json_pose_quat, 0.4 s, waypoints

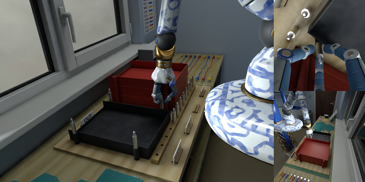R 424 -107 98, 9 1 -100, 98 18 9, 20, tips 0 -18 146, 16 9 146, -16 9 146. Base. Camera 152 642 519, 41 -81 -42, -90 -42 -8
{"arm": {"position": [0.424, -0.107, 0.098], "rotation": [0.032, 0.639, 0.768, 0.030], "gripper": 0.020, "thumb": [0.000, -0.018, 0.146], "index": [0.016, 0.009, 0.146], "middle": [-0.016, 0.009, 0.146]}, "base": [0.000, 0.000, 0.000]}

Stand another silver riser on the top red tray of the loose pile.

{"arm": {"position": [0.409, -0.097, 0.147], "rotation": [0.030, 0.657, 0.753, 0.032], "gripper": 0.023, "thumb": [0.000, -0.019, 0.146], "index": [0.017, 0.010, 0.146]}}
